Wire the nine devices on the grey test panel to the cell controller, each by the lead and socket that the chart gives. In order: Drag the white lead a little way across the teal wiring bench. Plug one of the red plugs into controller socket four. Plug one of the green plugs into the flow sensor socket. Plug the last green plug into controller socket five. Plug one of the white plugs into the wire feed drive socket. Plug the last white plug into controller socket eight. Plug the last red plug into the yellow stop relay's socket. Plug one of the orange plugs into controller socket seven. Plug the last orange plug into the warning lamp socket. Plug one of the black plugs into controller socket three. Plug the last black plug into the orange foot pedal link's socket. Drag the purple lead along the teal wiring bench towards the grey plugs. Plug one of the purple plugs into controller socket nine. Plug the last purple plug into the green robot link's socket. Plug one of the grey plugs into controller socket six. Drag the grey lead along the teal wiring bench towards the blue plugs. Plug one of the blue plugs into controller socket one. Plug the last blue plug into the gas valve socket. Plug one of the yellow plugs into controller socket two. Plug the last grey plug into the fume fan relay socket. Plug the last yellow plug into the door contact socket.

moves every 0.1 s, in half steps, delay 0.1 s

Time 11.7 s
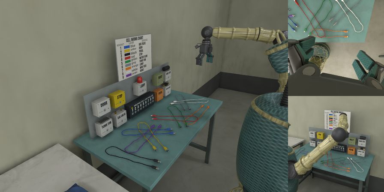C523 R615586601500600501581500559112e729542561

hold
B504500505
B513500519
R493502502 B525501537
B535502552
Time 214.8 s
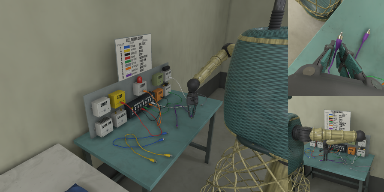C523 R584669556498600495403500522013e672568628

R461446554501566498500e515484499
R458456556501568498500
R456468557500566500500
R454476561502566501500
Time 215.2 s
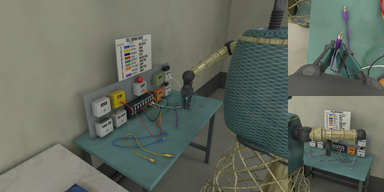C523 R575658567496600496425500566013e675563628

R454488562500566500500e494500500
R451498566500566500500e491506501
R450508568502566501500e485510501
R449512569502566501500e477508501
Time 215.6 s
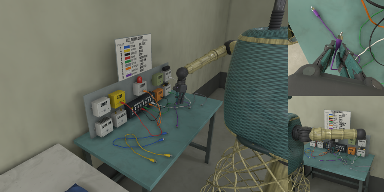C523 R565656582495600497466501594013e674562628

R449514571502566501500e470506501
R449514571502566501500e468508500
R447514569502566501500e466512499
R447514571502566501500e466512499
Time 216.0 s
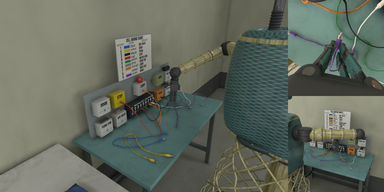C523 R553659597494600500515501599013e668564629

R444524574502560501500e456516498
R440532577502552501500e453518497
R440542573502536501500e445524494
R442546565504522501500e448524493
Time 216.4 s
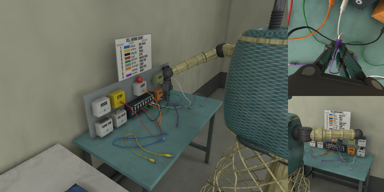C523 R541665613495600502555501584013e658567628

R451546553e450526492
R458542543
R471530528
R482518517
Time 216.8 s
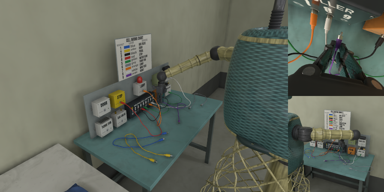C523 R530675625495600504560500580013e646573626

hold
R500502500500500500500
hold
R500500500
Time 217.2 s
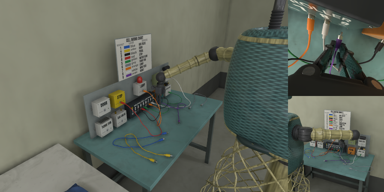C523 R529676626495600504560500580013e645574626

R498500499
R491500501
R484500503
R482500504500502500500
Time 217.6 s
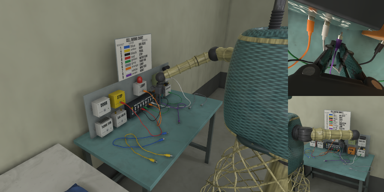C523 R528676626495600504560500580013e644574626

R481500506
R485500508e491508497
R486500510
R486500510
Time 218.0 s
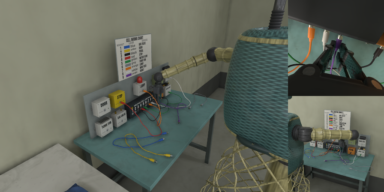C523 R525676627495600503561500579013e640575625

R485500512
hold
hold
R497500501
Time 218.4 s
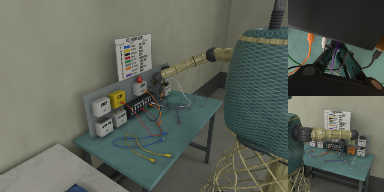C523 R524676628496600503561500579013e639575624

R503500499
hold
hold
hold
